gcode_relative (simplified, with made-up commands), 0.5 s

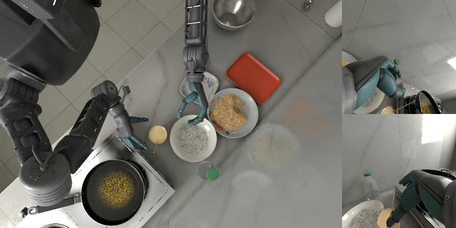R 426 -162 219, 68 11 -73, 42 -87 26, 96, tips 15 -13 123, 21 103 125, 4 107 125, -12 107 121. L 544 -51 316, -19 -94 -30, -97 13 21, 31, tips 15 -24 124, 21 -70 125, 4 -70 125, -12 -70 122. Base. Camera 552 -173 1062, -8 15 -99, 89 46 0

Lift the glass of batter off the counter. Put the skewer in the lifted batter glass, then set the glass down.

T1 G91 G1 X-0.9 Y-0.3 Z8.2
T2 G91 G1 X0.2 Y0.1 Z5.2 A0.0 B0.0 C0.0 S30.5
